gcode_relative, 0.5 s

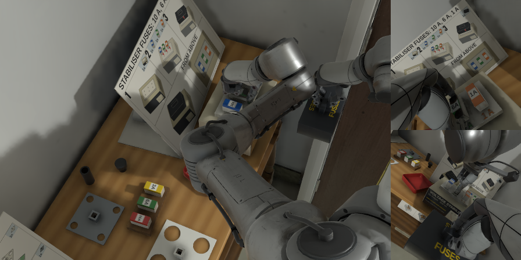R 405 -283 953, 0 0 -100, 93 36 0, 7, tips 17 40 134, 25 63 136, 7 64 135, -11 64 131. L 591 -166 935, 0 0 -100, -93 -36 0, 25, tips 14 -23 134, 16 -80 135, 6 -47 76, -11 -43 68. Camera 60 445 2019, 41 -35 -84, -70 -71 -5

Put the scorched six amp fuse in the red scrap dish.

T1 G91 G1 X-0.2 Y0.0 Z0.1 A0.0 B0.0 C0.0 S0.0
T1 M100 (index) -0.7 -0.2 -1.2
T2 G91 G1 X-3.3 Y7.9 Z38.4 A0.0 B0.0 C0.0 S9.7
T2 M100 (thumb) 0.1 -1.4 -0.9
T2 M100 (index) -0.1 2.0 -1.2
T2 M100 (middle) 0.6 -0.1 -5.4
T2 M100 (ring) 0.0 -1.2 -4.9
